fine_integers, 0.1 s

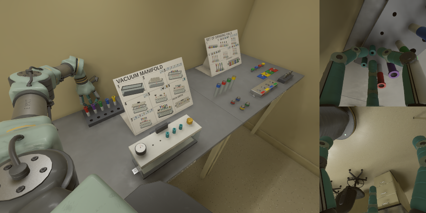R 333 -429 442, 0 0 -100, 14 -99 0, 142, tips 0 -84 145, 73 42 146, -72 42 146. L 372 734 63, 0 0 -100, 66 -75 0, 21, tips 0 18 147, 16 -9 146, -16 -9 146. Base. Head 35 42. Camera 92 49 612, 60 43 -68, 58 -82 0
33331,-42898,44155,31309,2251,66,14210,0,-8371,14549,7300,4162,14550,-7244,4227,14583,37208,73442,6341,29404,11050,-14,2095,0,1839,14663,1575,-943,14631,-1609,-947,14627,0,0,0,6147,7397

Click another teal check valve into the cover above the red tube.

33308,-42901,44161,31320,2252,51,14210,0,-8381,14544,7309,4162,14544,-7241,4147,14578,37248,73487,4654,29356,11015,15,2099,0,1795,14583,1526,-918,14650,-1545,-884,14639,16,0,1,6164,7398
